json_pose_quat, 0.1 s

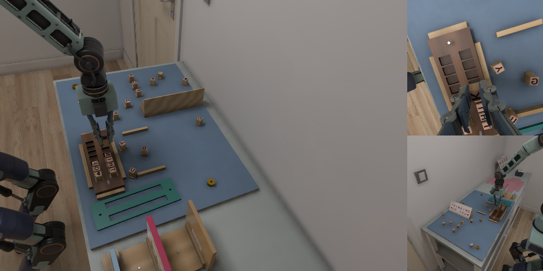R 405 -125 105, 0 0 -100, 100 -2 0, 17. Base. Camera 351 -778 781, 37 59 -72, 90 -42 11
{"arm": {"position": [0.405, -0.125, 0.105], "rotation": [0.002, -0.716, -0.698, 0.000], "gripper": 0.017}, "base": [0.000, 0.000, 0.000]}

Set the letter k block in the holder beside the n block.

{"arm": {"position": [0.403, -0.128, 0.095], "rotation": [0.004, -0.705, -0.709, 0.002], "gripper": 0.011}}
